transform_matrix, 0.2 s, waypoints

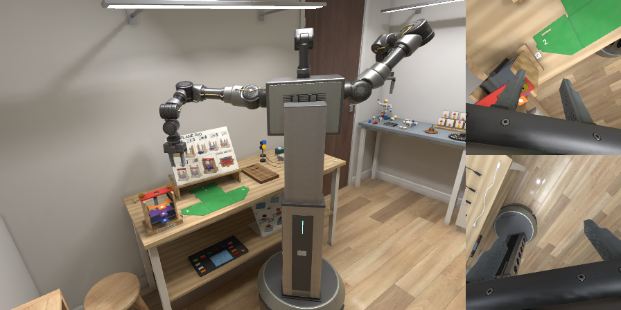R 426 -468 533, 0 0 -100, 0 -100 0, 110. L -140 646 300, 0 0 -100, -6 -100 0, 50. Base. Camera -1318 68 840, 90 21 -37, 20 -98 -8
right matrix: 1.000 -0.001 0.000 0.426 -0.001 -1.000 0.001 -0.468 0.000 -0.001 -1.000 0.533; gripper: 0.110
left matrix: 0.998 -0.059 0.001 -0.140 -0.059 -0.998 -0.002 0.646 0.001 0.002 -1.000 0.300; gripper: 0.050
base: 0.000 0.000 0.000

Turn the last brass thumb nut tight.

done
